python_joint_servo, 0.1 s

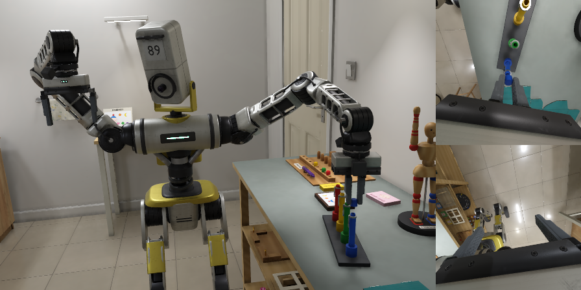R joints 8 139 27 102 -33 105 -151, 282 -289 398, 0 0 -100, 0 -100 0, 110. L joints -43 137 21 69 -47 76 -15, 498 437 173, 1 0 -100, 25 97 0, 16. Torso joints 332. Base. Camera 1336 -9 559, -96 11 -24, 13 99 -5
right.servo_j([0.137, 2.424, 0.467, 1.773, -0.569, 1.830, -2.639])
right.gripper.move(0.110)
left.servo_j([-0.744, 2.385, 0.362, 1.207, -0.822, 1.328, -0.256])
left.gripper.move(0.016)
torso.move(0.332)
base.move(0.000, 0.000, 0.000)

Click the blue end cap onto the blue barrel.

right.servo_j([0.136, 2.425, 0.467, 1.772, -0.569, 1.829, -2.639])
left.servo_j([-0.755, 2.384, 0.362, 1.212, -0.823, 1.313, -0.253])
left.gripper.move(0.000)
